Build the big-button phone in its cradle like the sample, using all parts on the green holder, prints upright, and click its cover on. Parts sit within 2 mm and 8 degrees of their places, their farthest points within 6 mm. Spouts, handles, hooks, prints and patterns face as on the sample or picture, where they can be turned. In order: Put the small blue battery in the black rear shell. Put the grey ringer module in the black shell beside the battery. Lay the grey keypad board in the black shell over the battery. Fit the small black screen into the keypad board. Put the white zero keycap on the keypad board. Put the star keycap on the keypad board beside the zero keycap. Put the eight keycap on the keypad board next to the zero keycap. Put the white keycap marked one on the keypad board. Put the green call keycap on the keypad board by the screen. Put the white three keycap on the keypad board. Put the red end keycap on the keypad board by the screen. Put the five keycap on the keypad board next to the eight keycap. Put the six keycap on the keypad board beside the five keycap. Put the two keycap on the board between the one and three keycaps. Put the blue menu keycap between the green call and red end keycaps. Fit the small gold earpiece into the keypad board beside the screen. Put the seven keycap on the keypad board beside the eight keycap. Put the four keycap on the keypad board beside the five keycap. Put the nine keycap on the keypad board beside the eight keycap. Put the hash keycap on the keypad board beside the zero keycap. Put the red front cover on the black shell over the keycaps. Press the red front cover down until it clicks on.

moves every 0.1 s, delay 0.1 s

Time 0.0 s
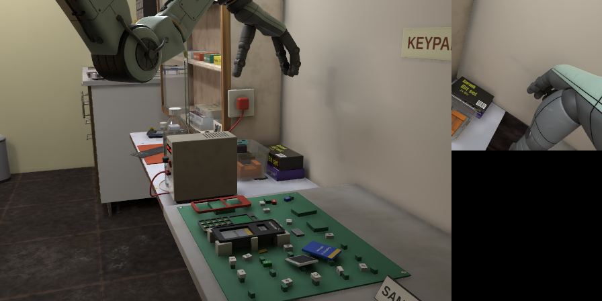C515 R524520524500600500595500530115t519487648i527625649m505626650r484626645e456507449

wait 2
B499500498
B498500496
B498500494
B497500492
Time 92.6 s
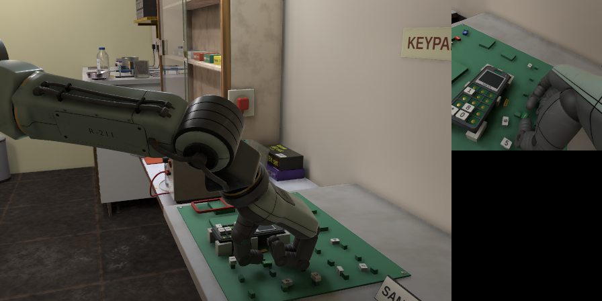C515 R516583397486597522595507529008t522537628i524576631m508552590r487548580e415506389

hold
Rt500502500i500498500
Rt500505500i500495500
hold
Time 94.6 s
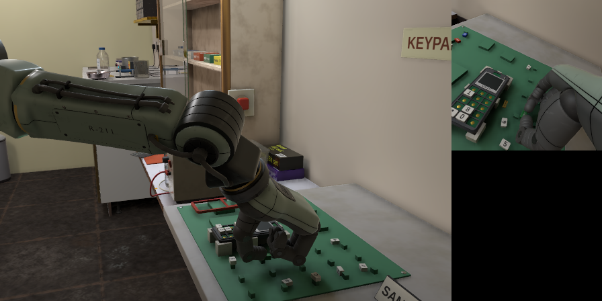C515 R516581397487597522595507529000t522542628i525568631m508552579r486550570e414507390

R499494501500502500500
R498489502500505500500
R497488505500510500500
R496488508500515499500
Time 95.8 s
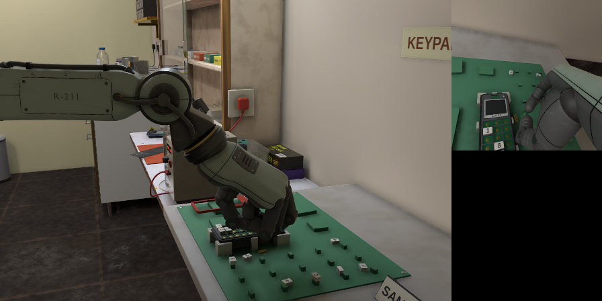C515 R512574406504597525595504470000t522542628i524568631m508553578r486550569e396506389

R495500510500518500500
R496501510500518500500
R496501510500518499500
R496500511500519499500
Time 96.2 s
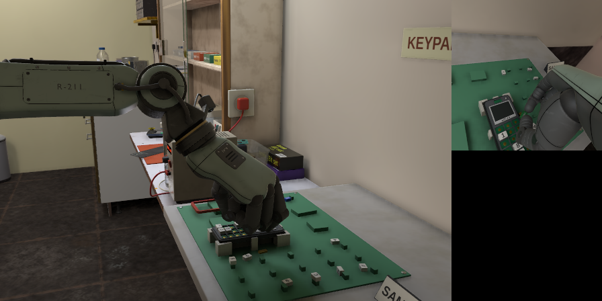C515 R511574411511597522583503445000t522542628i524568631m508553578r486550569e395505386

R495499511500519499500
R496499511500519500500
R496500511500518500500
R496501511499518500500
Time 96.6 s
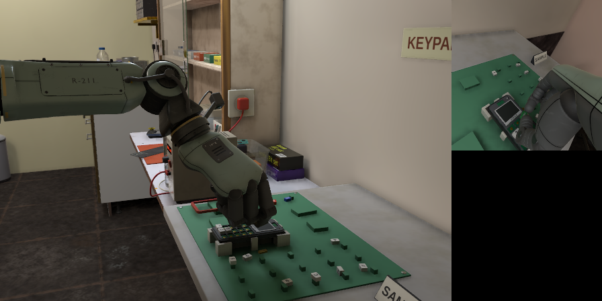C515 R509574415519597518564502423000t522542628i524568631m508553578r486550569e399506385

R496501511499519500500
R496501511500518500500
R497504508500514501500
R498508505500509501500
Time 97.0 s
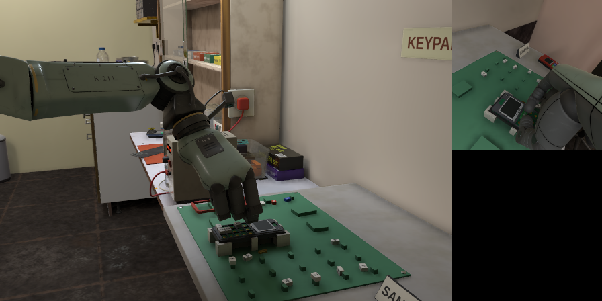C515 R507574420524596511541500409000t522542628i524568631m508553578r486550569e407507389

R499507502
hold
hold
R500500500
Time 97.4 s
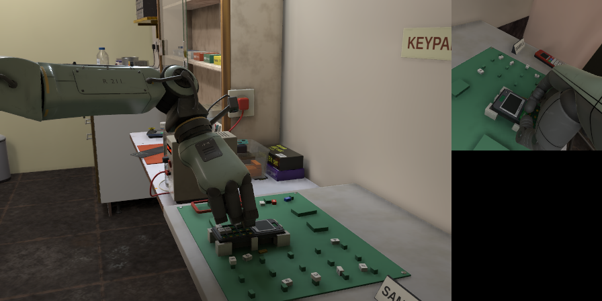C515 R507576420524597510536500407000t522542628i524568631m508553578r486550569e410507391

hold
R500501501499499499500
R500501501499498498500
R500501500500498499500
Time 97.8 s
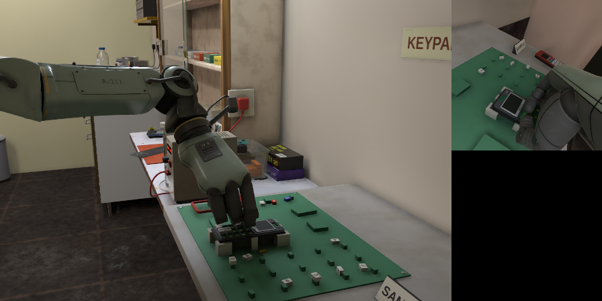C515 R507577421525597509537499407000t522542628i524568631m508553578r486550569e410507391

R500501499
R500502500
R500503500
hold
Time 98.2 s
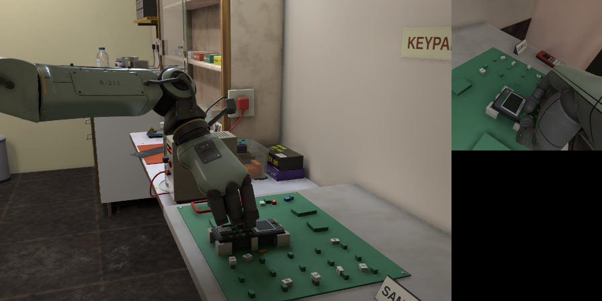C515 R507577421525596510539499408000t522542628i524569631m508553578r486550569e410507390

Rt500503499i501496498m500501500r500501500
Rt500501500i500498499
Rt500499500i500501500m500499500r500499500
Rm500499500r500499500
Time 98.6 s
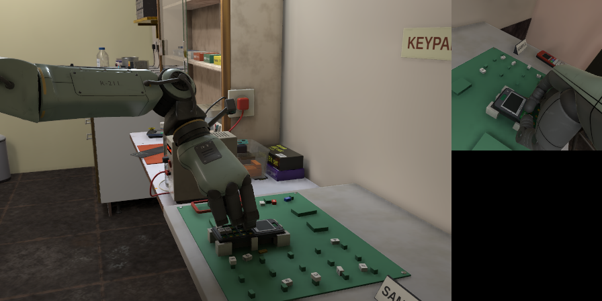C515 R507577420525596510539499408000t522542628i524569631m508553578r486551569e410507390

Rt500498500i500501500
Ri500502500
Rt500496501i500503500
Rt500495501
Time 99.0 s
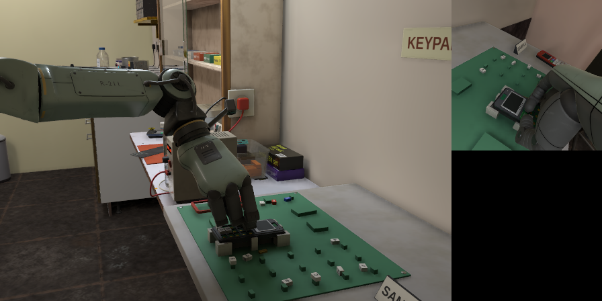C515 R507578420525596510539499408001t523541627i524571631m508552578r486550569e410507390

hold
Rt499497501
Rt499500501i499502500m500500505r500499504
R500499500t500502501m500500507r500499507
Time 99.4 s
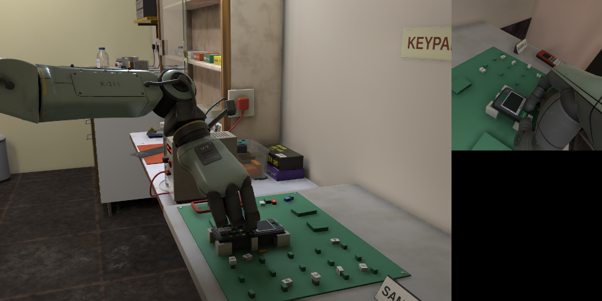C515 R507578420525596510539499408007t522537628i524573631m508552578r486550569e410507390

R499497500m500500507r500499507
R499495500m500500506r500500506
R499494500m500500504
Rr500500502
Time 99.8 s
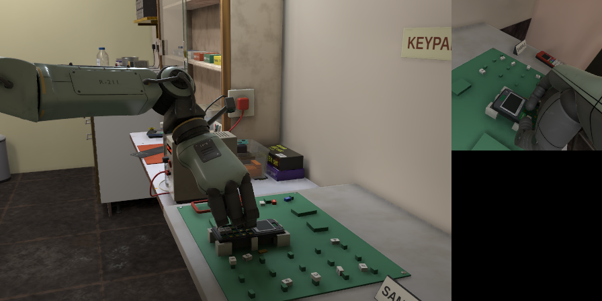C515 R507576420525596510539499408006t522539629i524574631m508552587r487549578e409507390

R500499500m500500502
hold
hold
R503497496499500500500t500499500
R507495490499500502500
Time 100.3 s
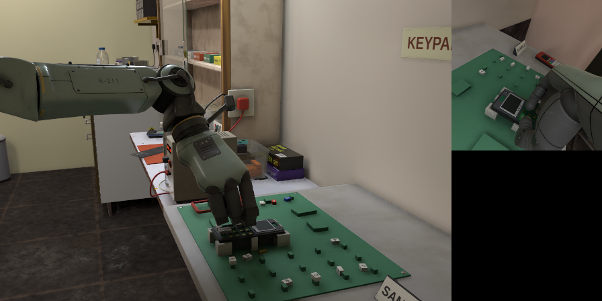C515 R506576420525596510539499408006t522539629i524575631m508552590r487549579e409507390

R512496482498501504500
R517499474497502505500
R523500466497503506500
R528499461496504508500
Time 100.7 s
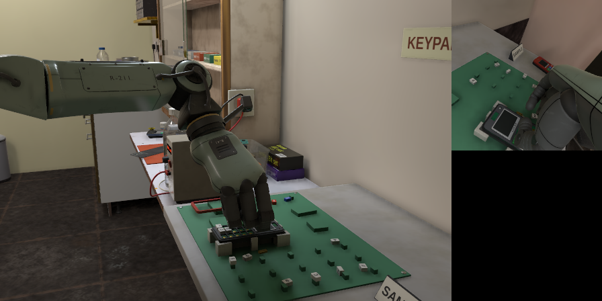C515 R512574411519598506537499407007t522538629i524575631m508552590r487549579e412507392

R528500458495504509500
R528500458496503508500
R525500463496503507500
R520501470496503506500
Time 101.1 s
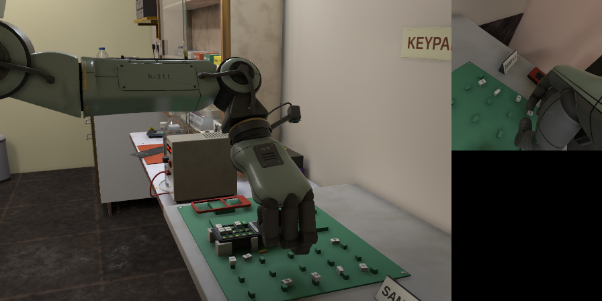C515 R524575393506600501532499405007t522538629i524575631m508552590r487549579e423506395

R513504480497502504500
R507506489
R503504496
hold
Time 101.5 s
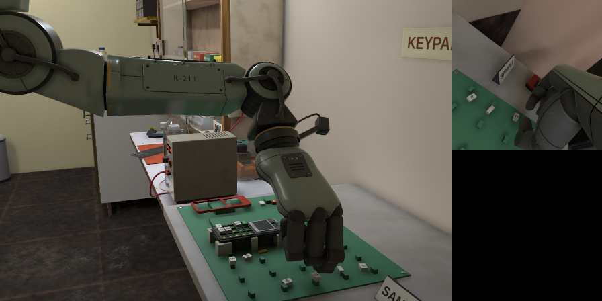C515 R529576385501600498530497405007t522538629i524575631m508552590r487549579e432504396

R500500500
R500500500500500500500
hold
R503502501
R505505501
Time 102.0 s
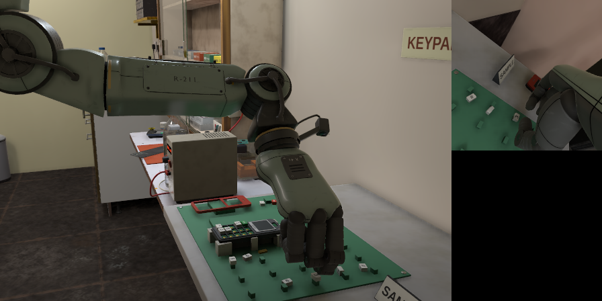C515 R529577385501600497530497405007t522538629i524575631m508552590r487549579e433504396

R504508501
R502510500
R500510500
R500508500
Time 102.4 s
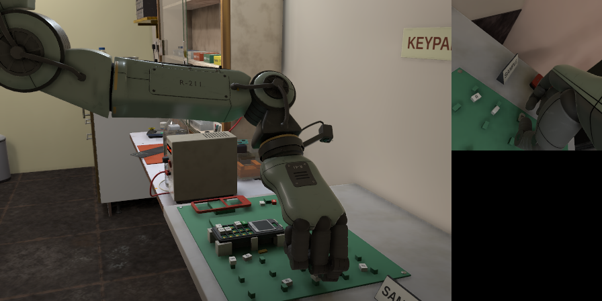C515 R531580385501600497530497405007t522538629i524575631m508552590r487549579e435503396

hold
R500501500
Rt500502500i501497500
Rt500505500i501494500
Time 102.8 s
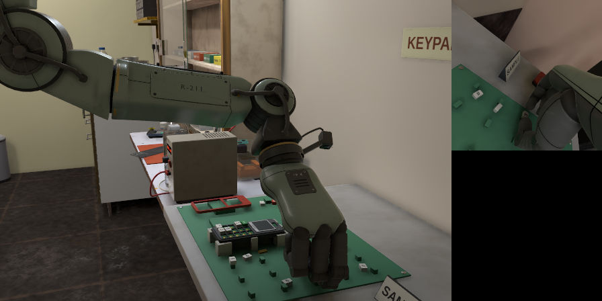C515 R531582385501600497530497405007t522538629i524575631m508552590r487549579e436503396

hold
Rt500504500i501494500
Rt500498499i500499499
Rt500500499i500497498m500500499r500500499
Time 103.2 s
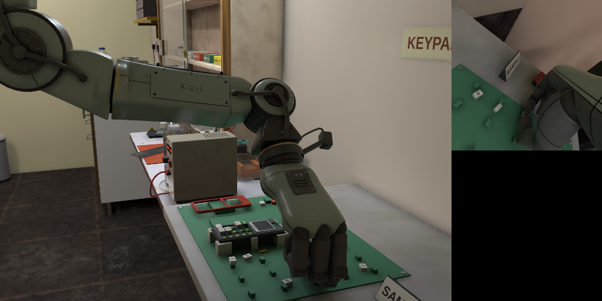C515 R531582385501600497530497405000t522542629i525569632m508552590r487549579e436503396

Rt500502498m500499496r500500496
R500499500i500497499
R500497500t501504499i501496499m500500496r500500496
R500495500m500500496r500500497
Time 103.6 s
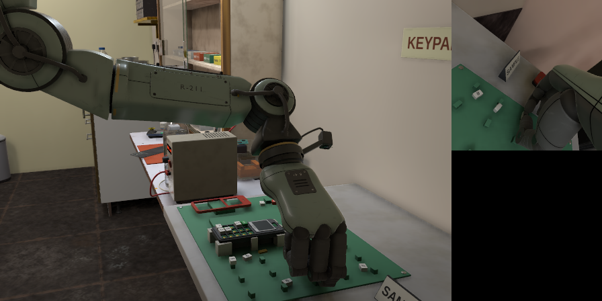C515 R531582385501600497530497405000t522541628i524568631m508551586r487549576e436503396

R500494500i501496498m500500496r500500497
R500495500m500500496r500501497
R500496500
Rt500504498m500501497r500501498
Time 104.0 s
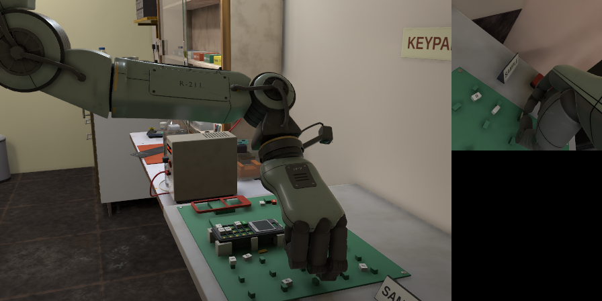C515 R531580385501600497530497405000t523541629i525568631m508551581r487549572e435503396

hold
Rm500501498r500501498
hold
R500499501
